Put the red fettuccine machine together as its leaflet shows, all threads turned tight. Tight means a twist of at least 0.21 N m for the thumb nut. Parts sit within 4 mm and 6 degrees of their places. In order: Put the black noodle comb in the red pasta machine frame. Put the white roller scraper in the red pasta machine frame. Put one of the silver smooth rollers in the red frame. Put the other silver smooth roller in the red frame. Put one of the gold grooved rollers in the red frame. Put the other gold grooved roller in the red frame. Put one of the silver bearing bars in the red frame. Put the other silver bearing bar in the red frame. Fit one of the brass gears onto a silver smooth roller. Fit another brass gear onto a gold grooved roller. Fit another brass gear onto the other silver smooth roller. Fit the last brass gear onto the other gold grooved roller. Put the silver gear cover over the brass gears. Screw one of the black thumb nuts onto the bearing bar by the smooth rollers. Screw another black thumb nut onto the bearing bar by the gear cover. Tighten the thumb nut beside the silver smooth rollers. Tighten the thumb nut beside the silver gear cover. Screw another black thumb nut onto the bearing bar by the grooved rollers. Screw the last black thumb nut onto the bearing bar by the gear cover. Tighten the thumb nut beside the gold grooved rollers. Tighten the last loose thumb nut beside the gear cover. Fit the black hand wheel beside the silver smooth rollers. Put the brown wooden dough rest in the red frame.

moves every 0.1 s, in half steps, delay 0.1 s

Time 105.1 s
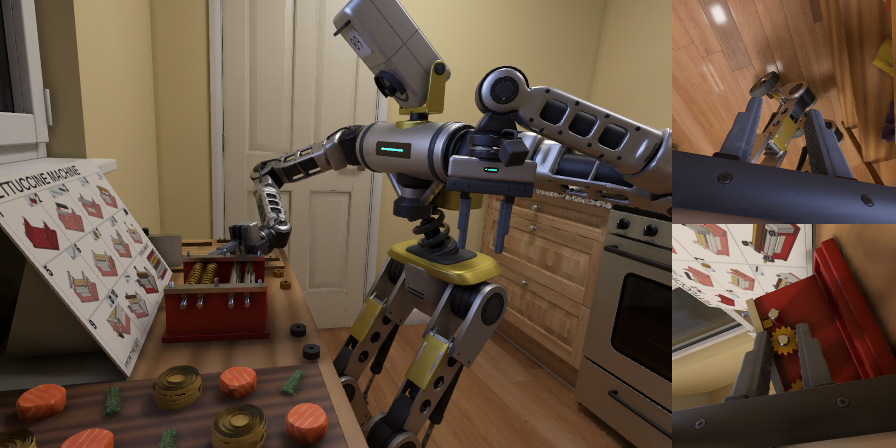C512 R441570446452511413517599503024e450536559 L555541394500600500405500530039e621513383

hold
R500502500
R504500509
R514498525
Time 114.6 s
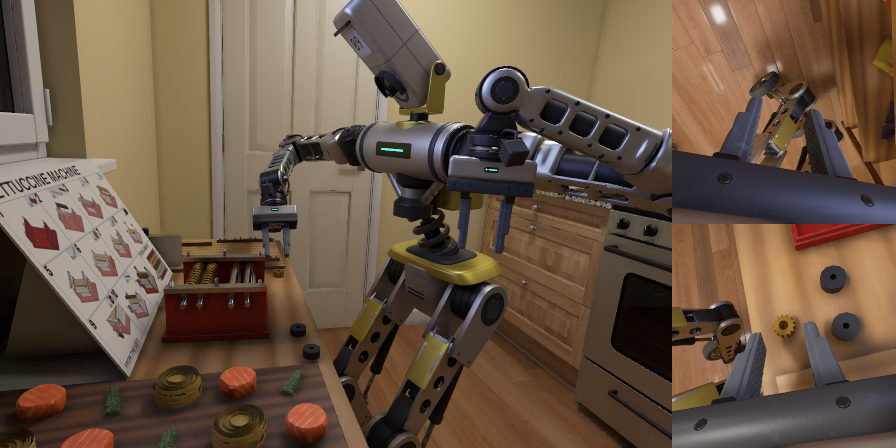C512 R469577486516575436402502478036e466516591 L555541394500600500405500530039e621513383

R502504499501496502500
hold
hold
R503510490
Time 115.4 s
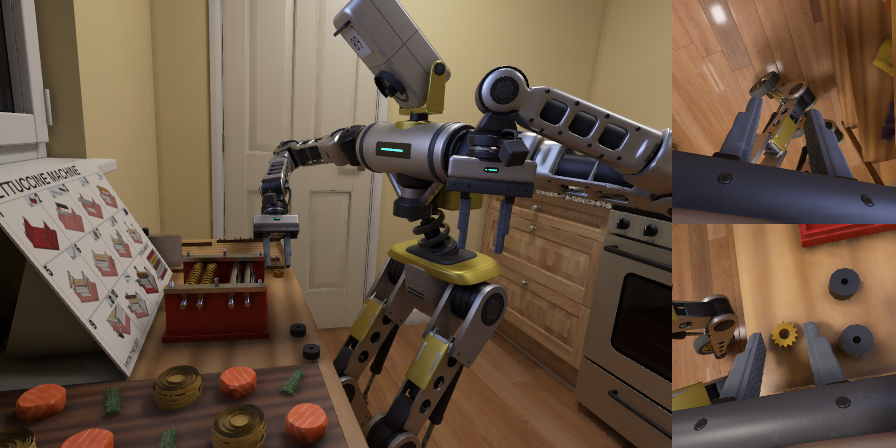C512 R470582482516576438403500475036e463521587 L555541394500600500405500530039e621513383

R501510492
hold
hold
R500500500500500500464
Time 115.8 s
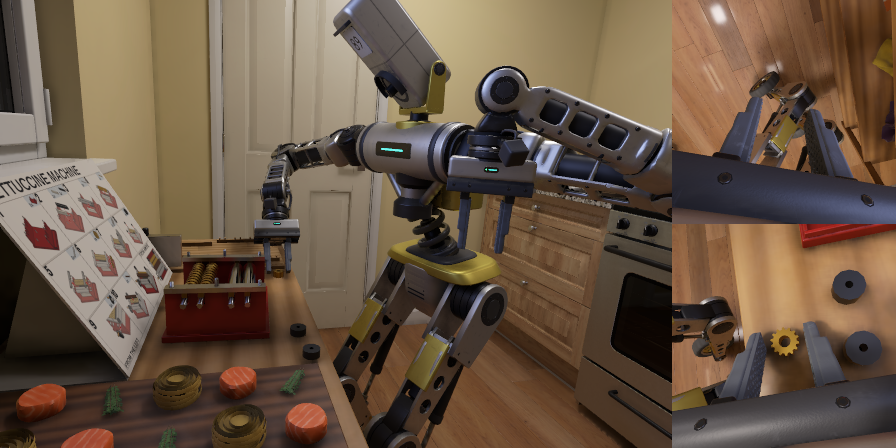C512 R470584480516576437403500476036e462524585 L555541394500600500405500530039e621513383

hold
hold
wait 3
R501484502
R501468502
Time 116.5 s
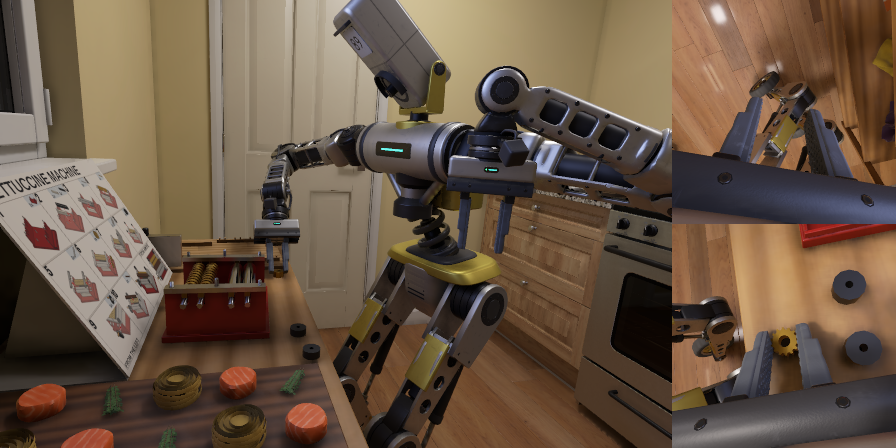C512 R470584480516576437403500476023e462524585 L555541394500600500405500530039e621513383

R500454500
R497448500500502497500
R484446495493520480500
R470450487484538462500
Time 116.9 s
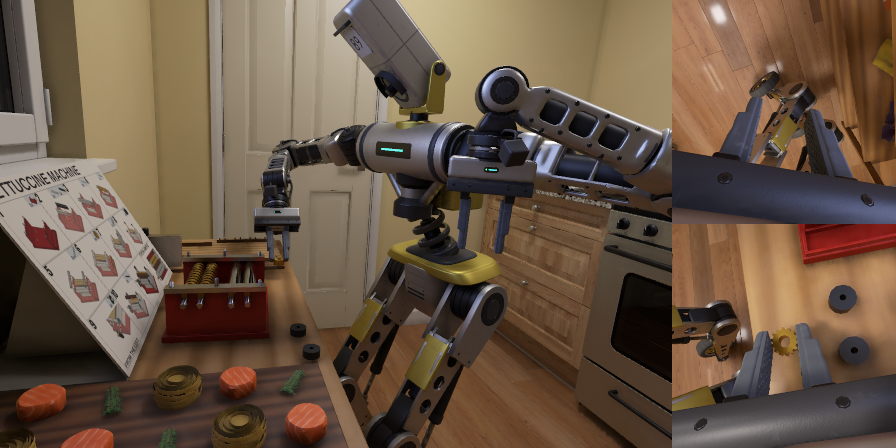C512 R470574480516576437402502478023e463520587 L555541394500600500405500530039e621513383

R453462478477548447500
R441474469476550438500
R438486464476554435500
R441494462478558434500
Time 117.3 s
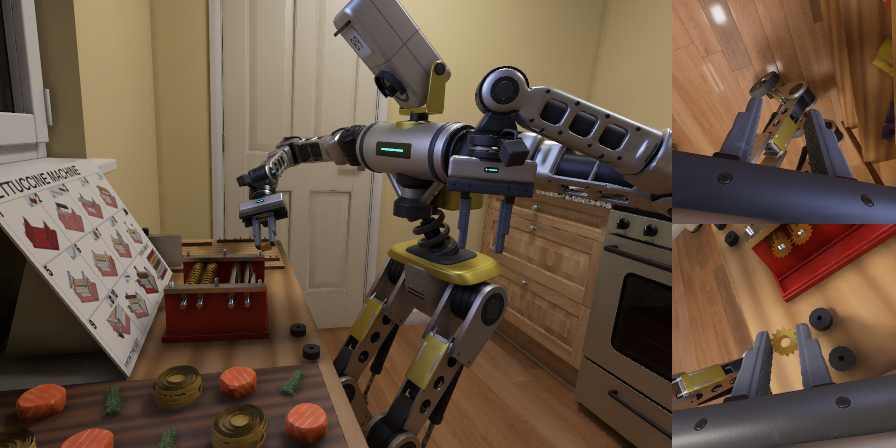C512 R461567476518560422407535506023e464519588 L555541394500600500405500530039e621513383

R444500460477562437500
R447502463479560443500
R461502472483546458500
R475502481487532472500
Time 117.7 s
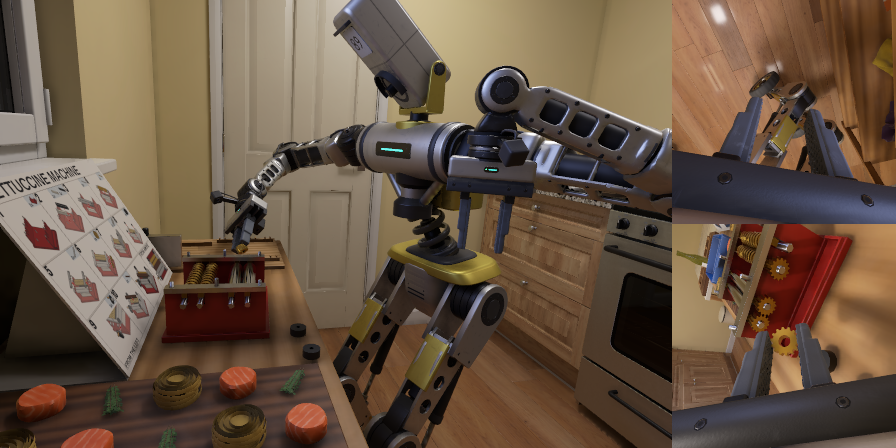C512 R449566468503540409442575531023e462524585 L555541394500600500405500530039e621513383

R481502485489524478500
R481502485490522480500e477478480
R479504483489528478500e472476473
R466506475480542470500e473500465
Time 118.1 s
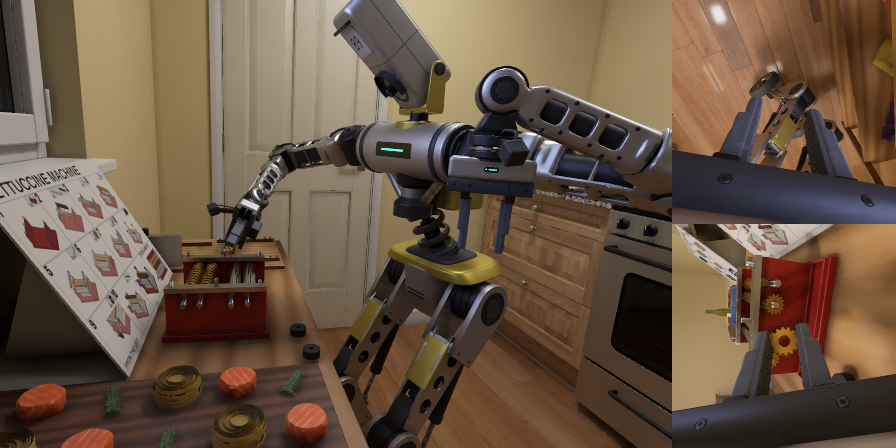C512 R444567464491532406465587533023e459523582 L555540394500600500405500530039e621513383

R459516469473552461500
R459514463467552460500
R468510464466546465500
R481506472469534473500
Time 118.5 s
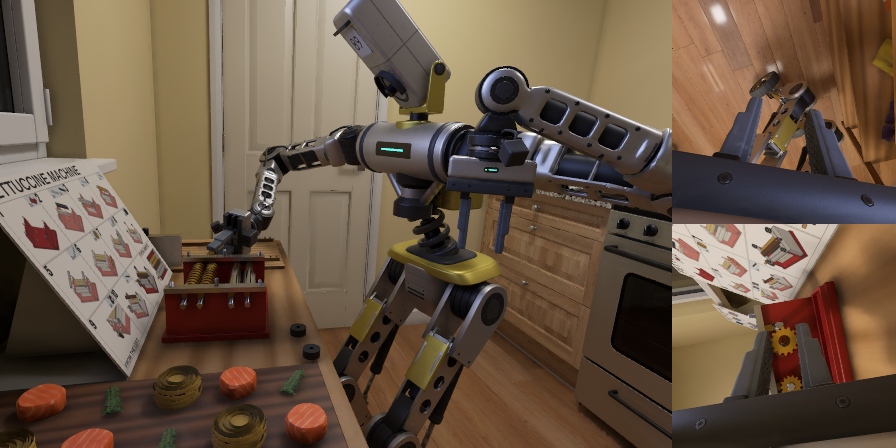C512 R436569457466520408499598522023e454527573 L555541394500600500405500530039e621513383

R491502479475522481500
R497498490486510491500
R499498496
R500500500
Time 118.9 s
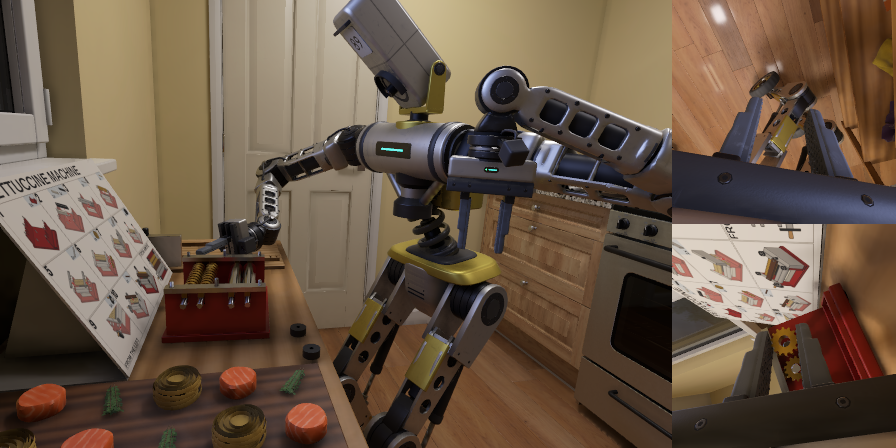C512 R433569452452511413517599503023e453536566 L555541394500600500405500530039e621513383

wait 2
R502500499
R503500490502500499500
R504500482
R505500476e489502476
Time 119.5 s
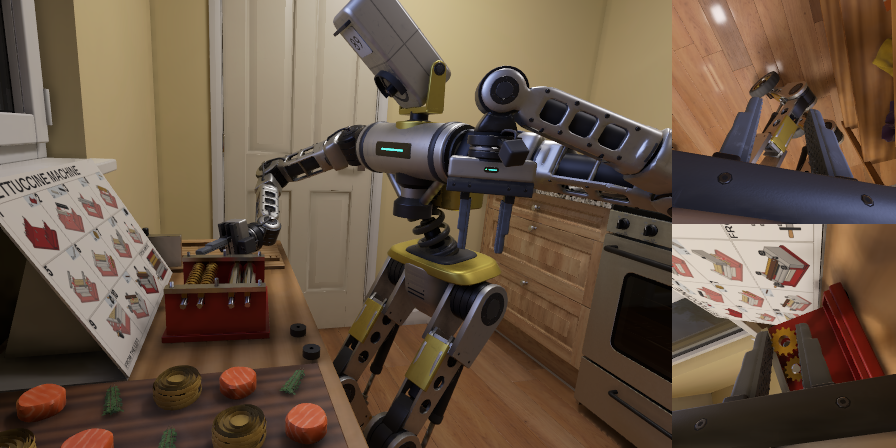C512 R434570452452511413517599503023e453536566 L555541394500600500405500530039e621513383

R505500474
R503500475
R503500480
R502500489
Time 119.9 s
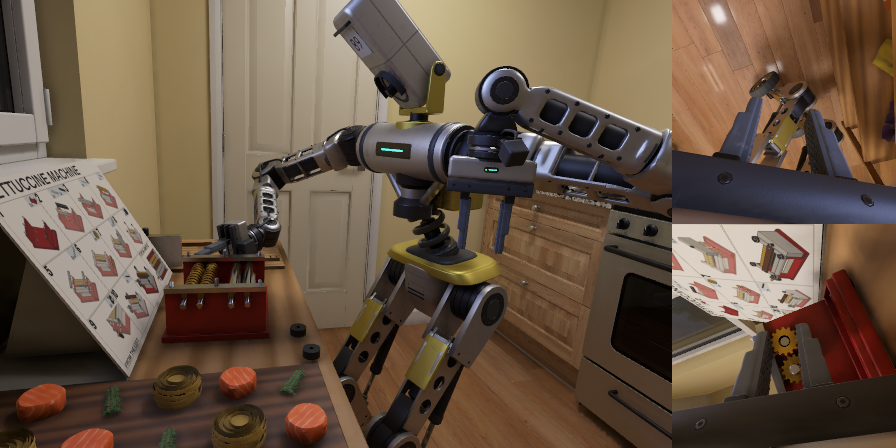C512 R434570446452512413517598504023e451537560 L555541394500600500405500530039e621513383

hold
hold
R502500499499500498510
R502500499499500498506
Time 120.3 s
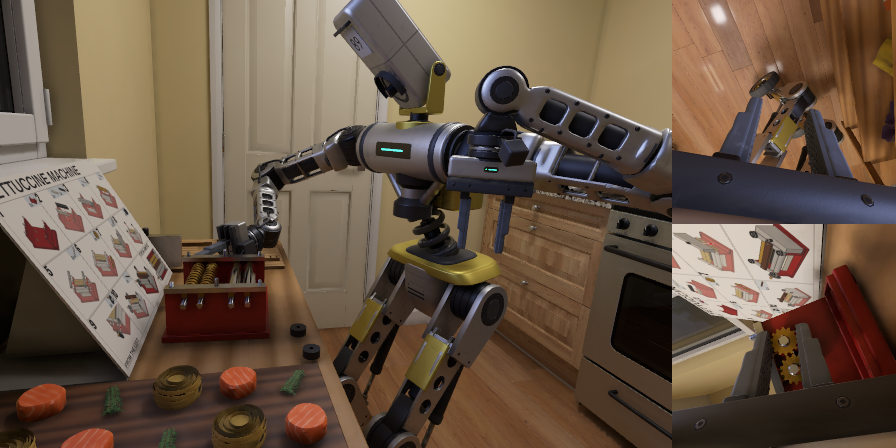C512 R435570445452511413517598503023e451537559 L555541394500600500405500530039e621513383

hold
hold
R504500509
R512498526
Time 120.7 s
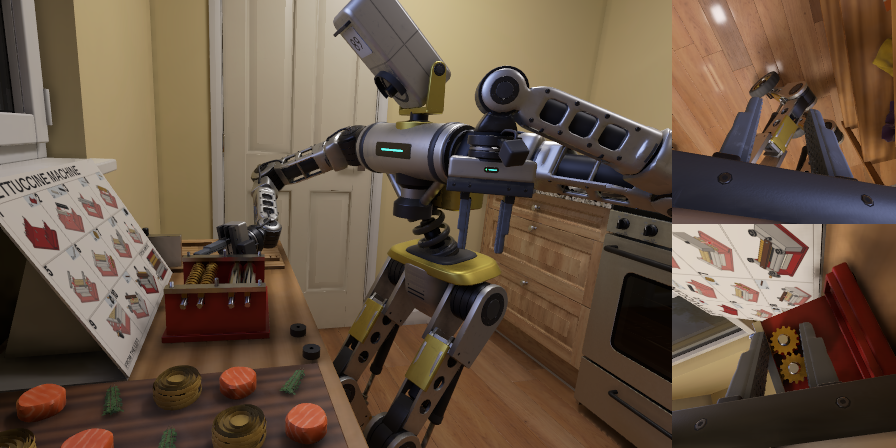C512 R435570445452511413518598503029e451538559 L555541394500600500405500530039e621513383

R510492540506504491500
R499484548513510475500
R479478551518520461500
R459476551522528456500
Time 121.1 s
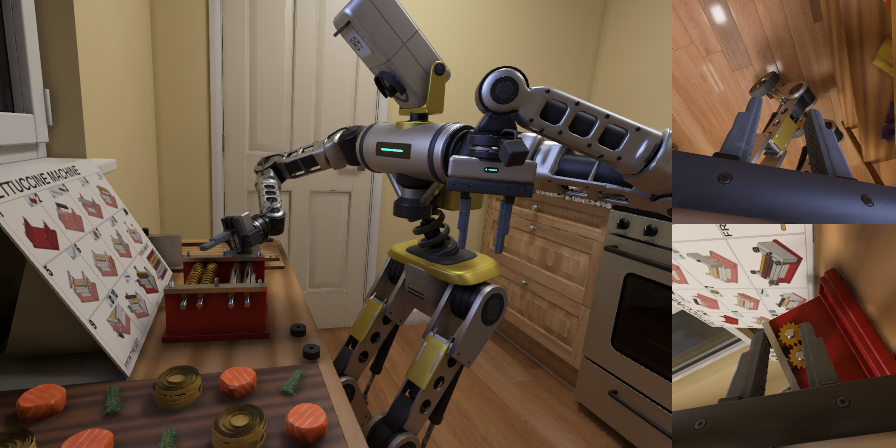C512 R435567454449523417530595508029e452533566 L555541394500600500405500530039e621513383

R444478548524532452500e488426511
R438480544522536450500
R436482541521538449500
R436482538520536447500
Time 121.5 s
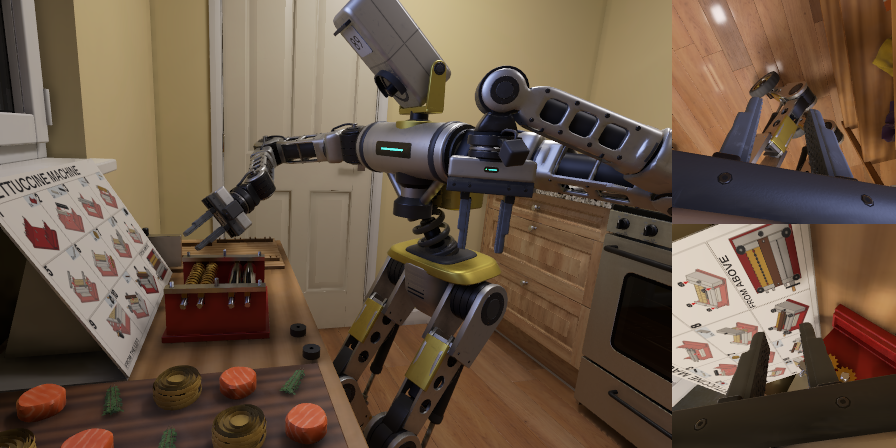C512 R423562464445554437563577510029e450518569 L555541394500600500405500530039e621513383

R434480535519536445500
R431480538521538441500
R431480538522538440500
R434482535525534443500
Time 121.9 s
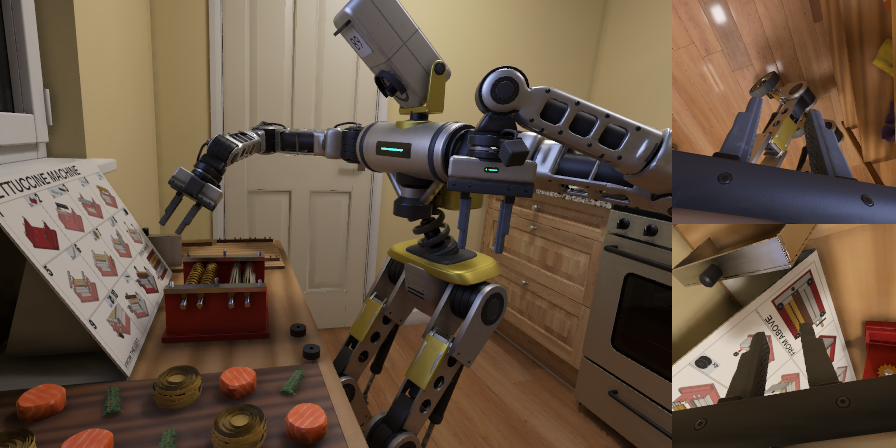C512 R408558472459582461590544498029e447509565 L555541394500600500405500530039e621513383

R439484532526530448500
R446488528528526454500
R453494528528522461500
R465504524525520471500
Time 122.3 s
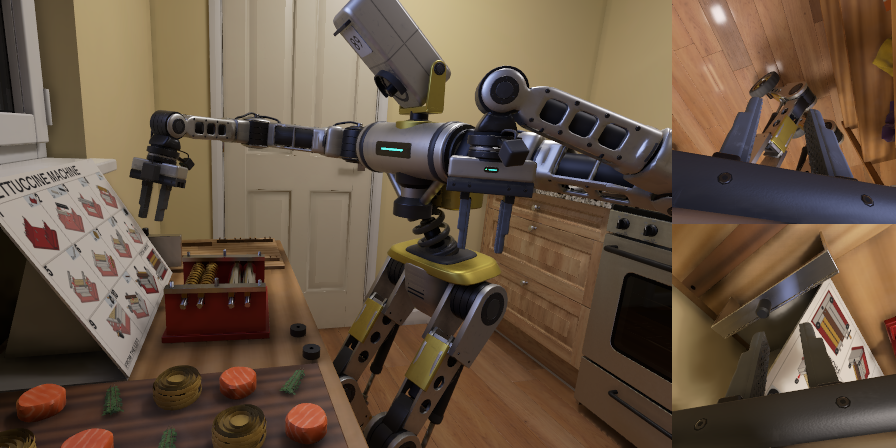C512 R395555479487598485598510484029e442504550 L555541394500600500405500530039e621513383

R481514517523520480500
R493514510516514488500
R496508505
hold
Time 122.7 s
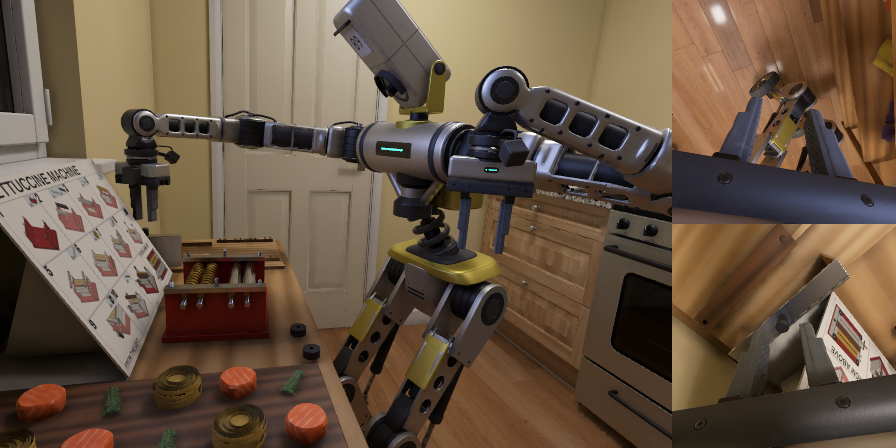C512 R392556482501600500596499473029e441503535 L555541394500600500405500530039e621513383

hold
R498516501
R498530501501502502500e499504498
R498534501
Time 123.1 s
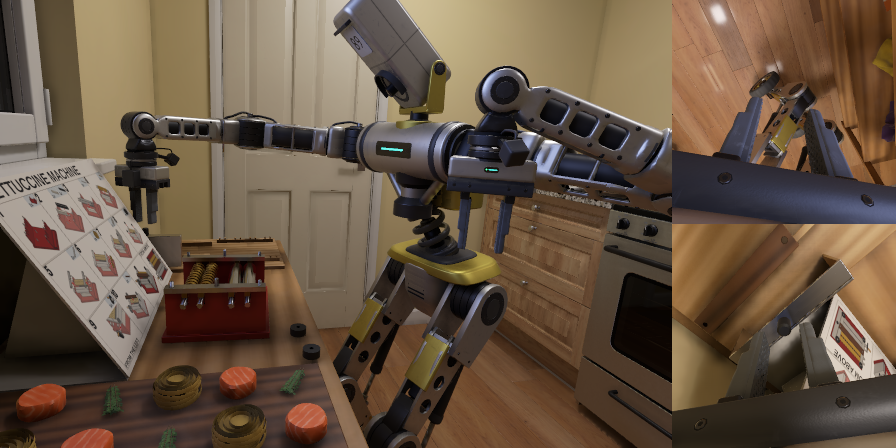C512 R392559482500600500596500473029e441504534 L555541394500600500405500530039e621513383

R499528498
R500522500
R500514500
hold
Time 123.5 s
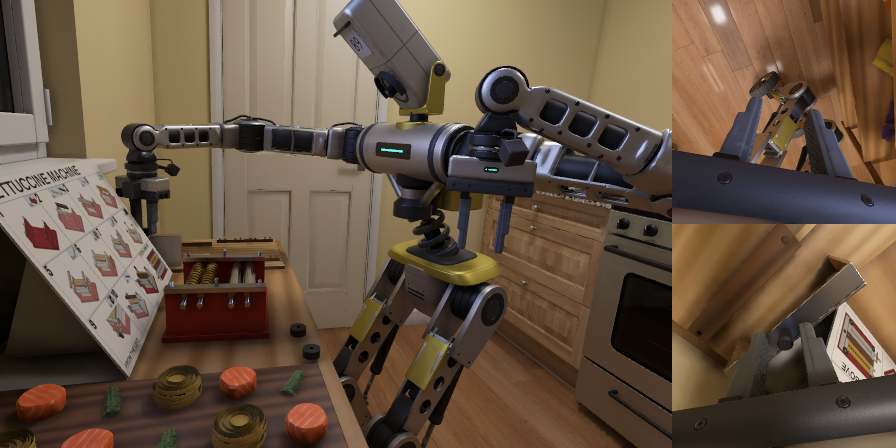C512 R391564482500600500596500472029e441506534 L555541394500600500405500530039e621513383

hold
R500500500500498500471
hold
R500500500500500500500
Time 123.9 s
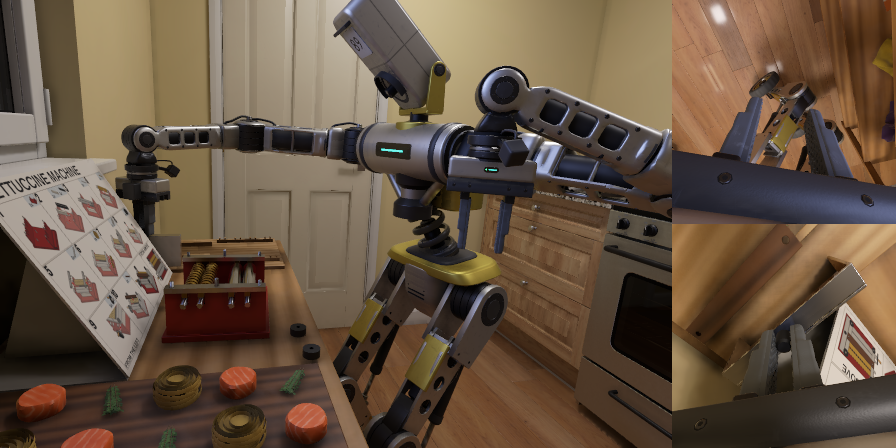C512 R391565482500600500596500473014e441506534 L555541394500600500405500530039e621513383

hold
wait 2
R500484500
R500468500
R500452500
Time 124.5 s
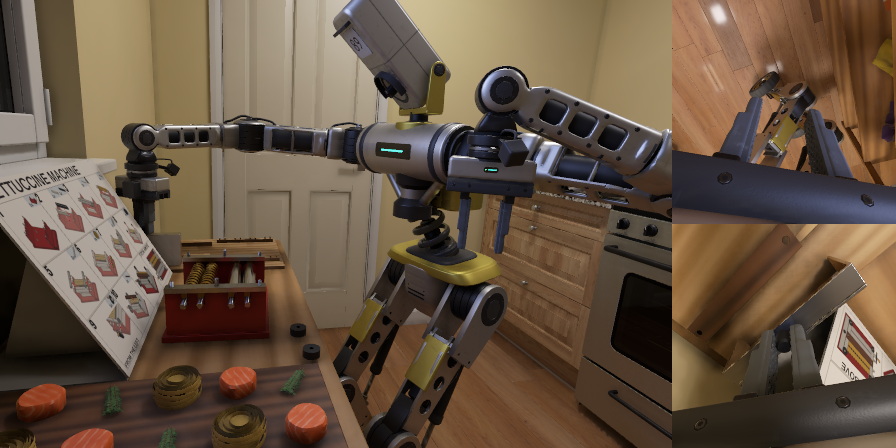C512 R391563482500600500596500473014e441506534 L555541394500600500405500530039e621513383

R498446501500496500500
R493442508500468500500
R489442518503438500500
R487434535509420498500
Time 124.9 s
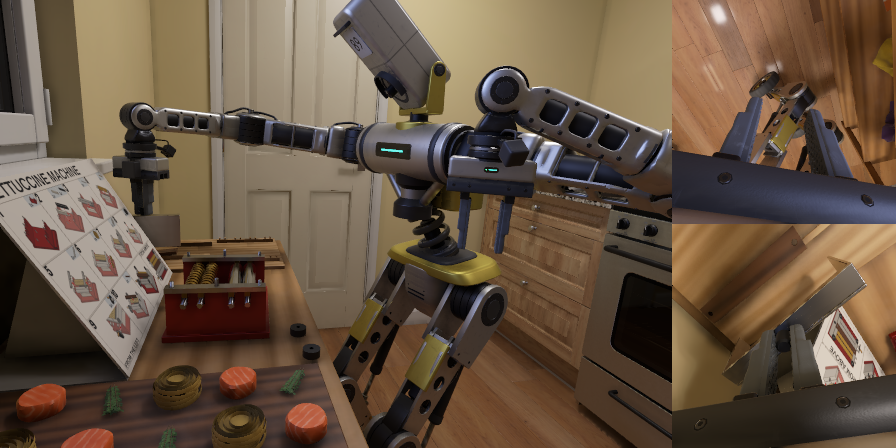C512 R390551483500600500599500489014e441502534 L555541394500600500405500530039e621513383

R489428546513410498500e507460502
R504436545515406496500
R517450542515404496500
R533470533514402492500
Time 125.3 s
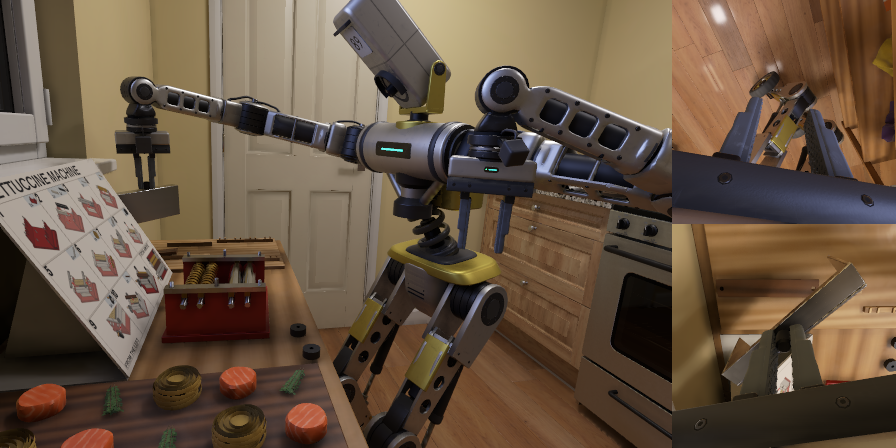C512 R390538492499600510585496553014e442494535 L555541394500600500405500530039e621513383

R547482522512400489500
R560498507508402487500e505494544
R571508494504404485500e507498542
R579522482501406484500e503510533
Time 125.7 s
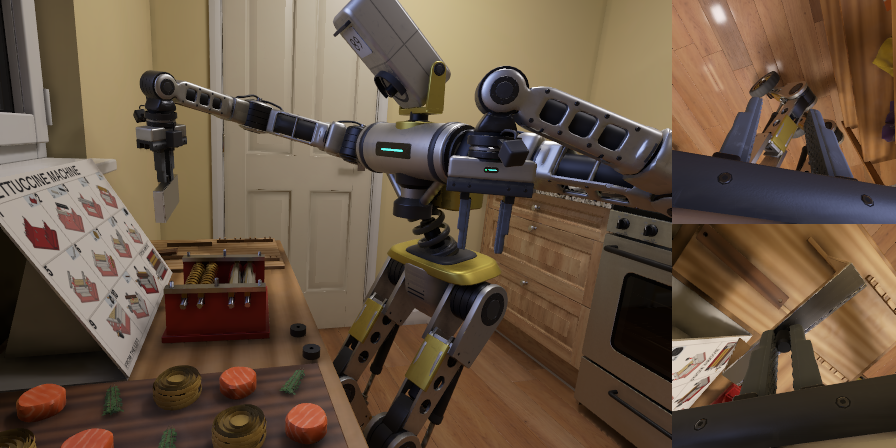C512 R401535496497599515526486595014e443493545 L555541394500600500405500530039e621513383

R584530469495410484500e501514524
R588536453492416486500
R590540439488422487500
R587544429484428489500
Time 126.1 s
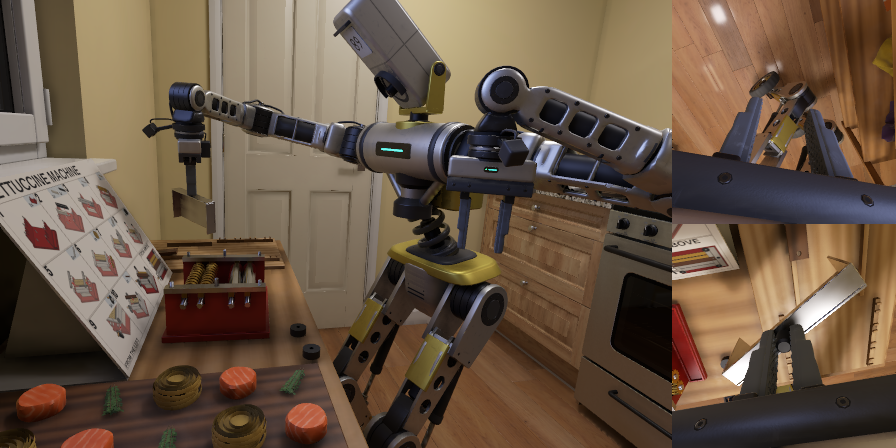C512 R419542488498600510461490591014e444495551 L555541394500600500405500530039e621513383

R584544419481434492500
R578544408481442495500e491520462
R572542403479446496500e491518449
R560540404480452497500e493520448
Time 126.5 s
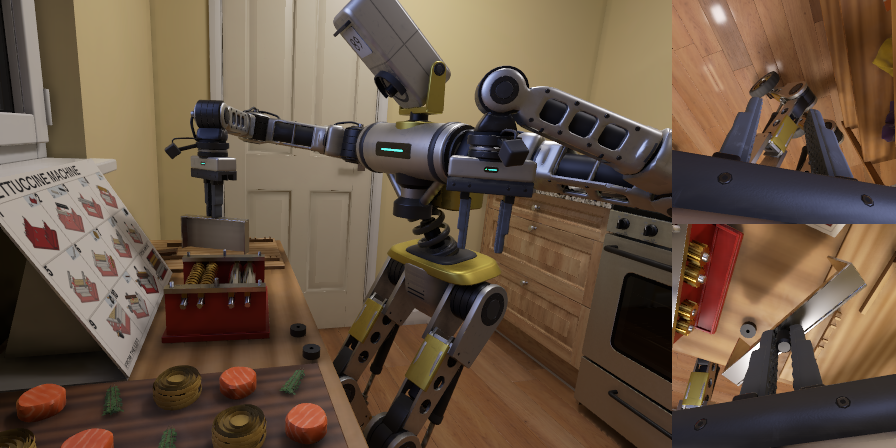C512 R437551470502600497423504563014e442500546 L555541394500600500405500530039e621513383

R547534409482458499500
R530530430486464501500
R518524454490470503500
R506512478494484502500
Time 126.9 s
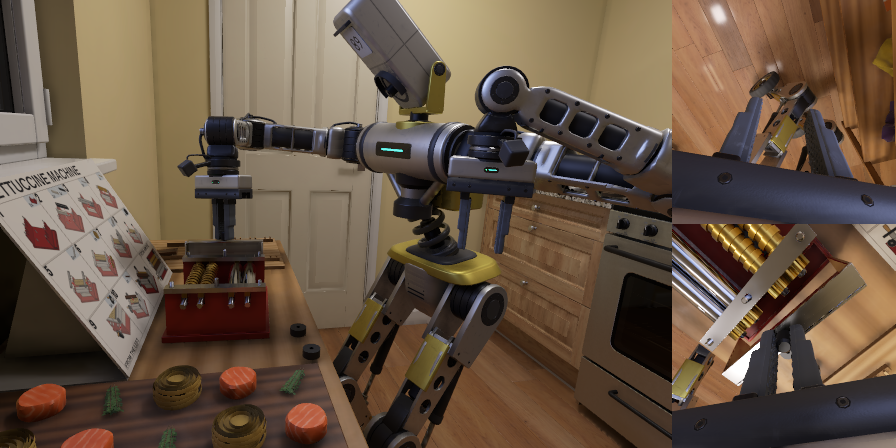C512 R446559454505599486407510535014e441505534 L555541394500600500405500530039e621513383

R500502493
hold
hold
R502508496
R505514494
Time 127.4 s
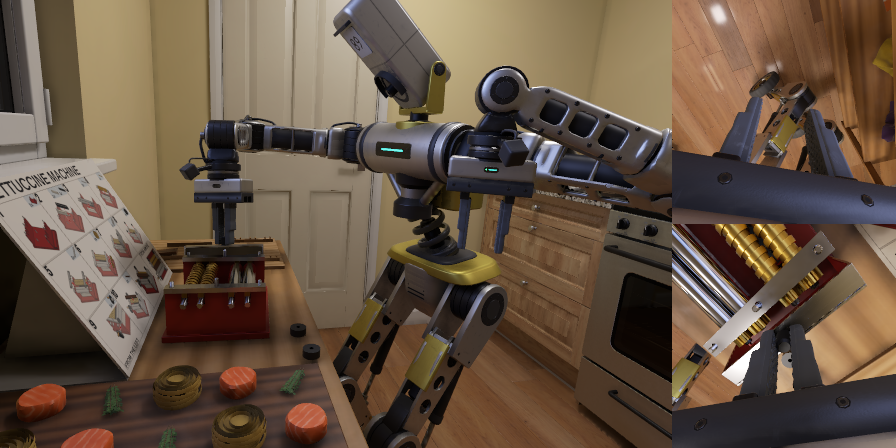C512 R446560452505599484405509531014e441506533 L555541394500600500405500530039e621513383

R504512495
R500506500
R495502504
R492502506
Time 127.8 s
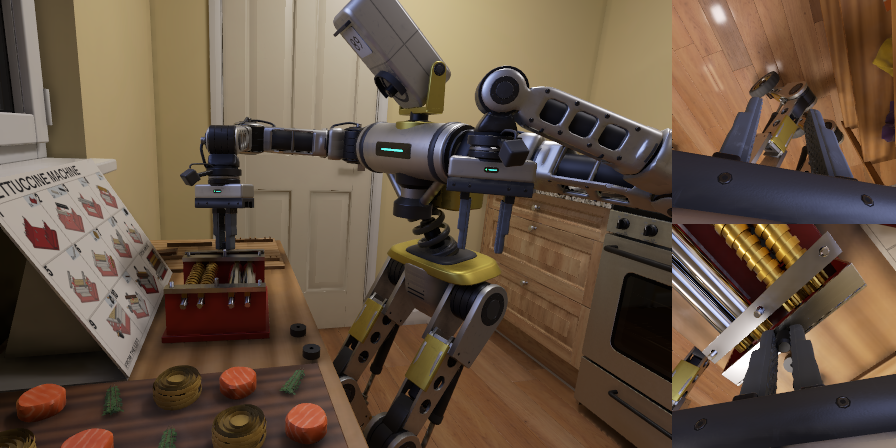C512 R447562451505599485406510531014e441507532 L555541394500600500405500530039e621513383

R495502504501502502500
R499506498505502506500
R504506492512500509500
R505504486518500507500
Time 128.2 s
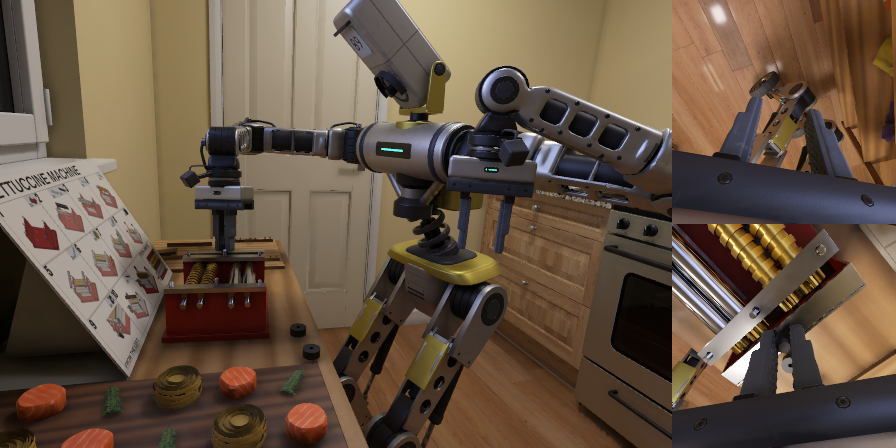C512 R447563451503599487406507532014e441508531 L555541394500600500405500530039e621513383

R504502485518500504500
R503502488514500502500
R503502490507500502500
hold
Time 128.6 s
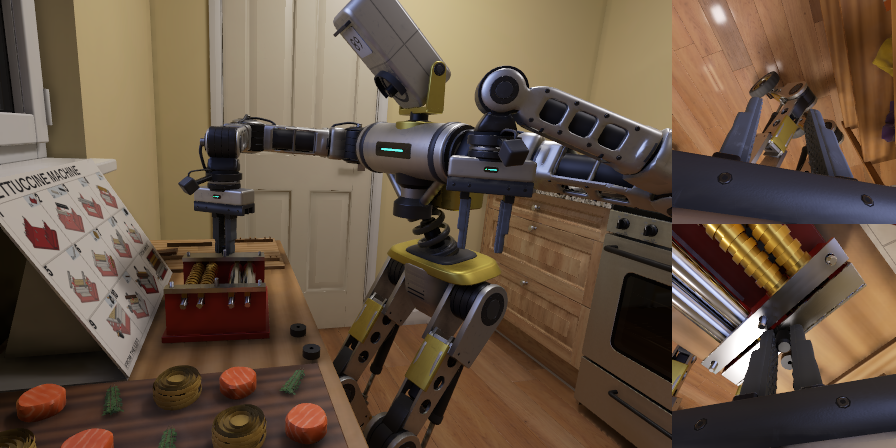C512 R447564449501600499406501533014e442506522 L555540394500600500405500530039e621513383

hold
hold
R502502493498500501511 L480510500500478500500
R502498493 L457518503502454499500
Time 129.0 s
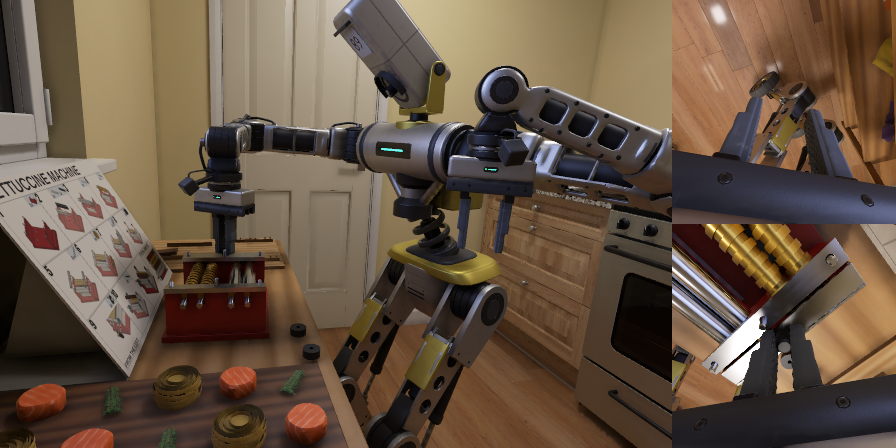C512 R447564449500600500406500533013e442506521 L555541394500600500404500529039e621513383

R507482490 L435528504503436498500
R511464494e501476502 L421534505503424498500
R521464517496500498500 L414538510502414499500
R526488553500502497500 L414538515502410499500
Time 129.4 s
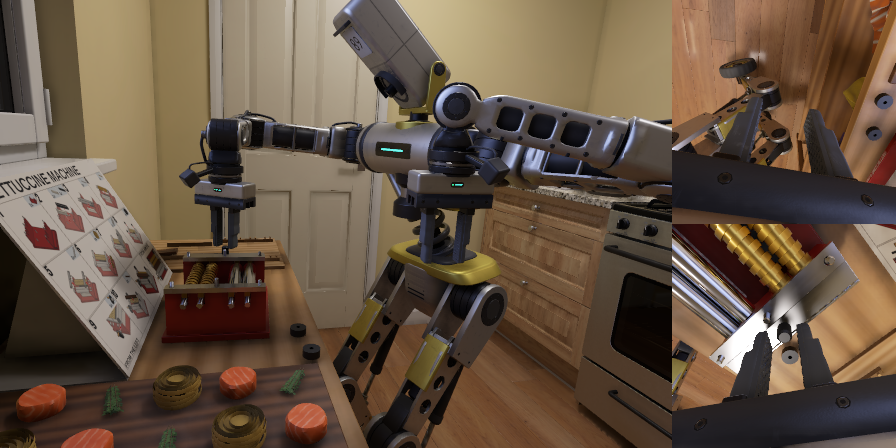C512 R448559449499600500406499533024e443503521 L540547395501600502402502479039e610507376

R530526570502506496500 L415538520502408499500e411474472
R532554569500508497515 L417538520500406497500e410474478
R529570558500510500500 L420540521499406498500
R521570544500512500500 L421540525499406498500
